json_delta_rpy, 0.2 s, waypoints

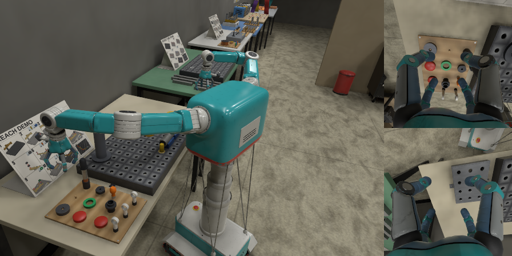R 395 -315 180, 0 1 -100, 54 84 1, 80, tips 0 -47 123, 47 0 123, 0 47 123, -47 0 123. L 333 706 146, 1 1 -100, 95 -32 0, 64, tips 0 38 123, 39 0 123, 0 -38 123, -39 0 124. Base. Camera -593 1094 868, 52 -69 -50, -77 -63 7

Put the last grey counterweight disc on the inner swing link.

{"right": {"position": {"x": 0.3, "y": 0.0, "z": -0.1}, "index": {"index_x": 0.5, "index_y": 0.0, "index_z": -0.1}, "middle": {"middle_x": 0.0, "middle_y": -0.1, "middle_z": 0.0}, "ring": {"ring_x": -0.2, "ring_y": 0.0, "ring_z": 0.0}}, "left": {"position": {"x": -24.0, "y": 27.5, "z": -39.7}, "rotation": {"roll": 0.2, "pitch": 0.0, "yaw": -1.3}, "grip": 0.51, "thumb": {"thumb_x": 0.0, "thumb_y": 0.2, "thumb_z": 0.0}, "index": {"index_x": 0.1, "index_y": 0.0, "index_z": -0.1}, "middle": {"middle_x": 0.0, "middle_y": -0.6, "middle_z": 0.0}, "ring": {"ring_x": -0.5, "ring_y": 0.0, "ring_z": 0.0}}}
